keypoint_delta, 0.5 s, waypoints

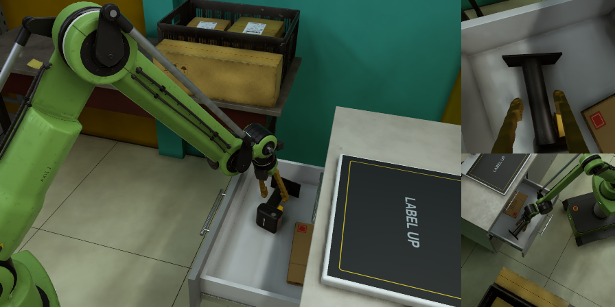R 154 880 966, 26 94 19, 88 -16 -44, 54. Camera 931, 1 60 80, 100 -2 0

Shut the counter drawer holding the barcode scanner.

R434423485506499497493502505
